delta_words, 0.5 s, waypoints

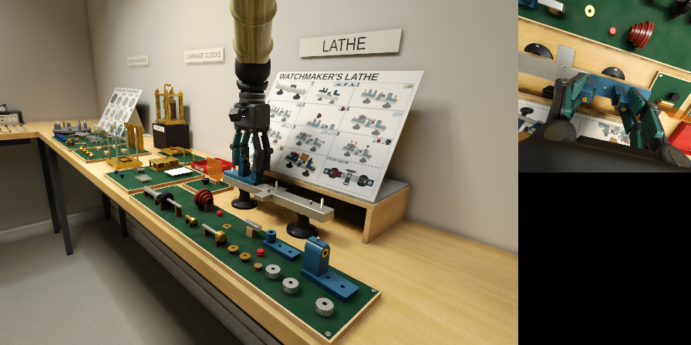R -15 193 732, 0 100 0, -68 0 73, 68. Base. Camera 305, 1 29 96, 100 -3 0

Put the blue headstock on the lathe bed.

R right 0 tipaway 0 open 10 B500500500
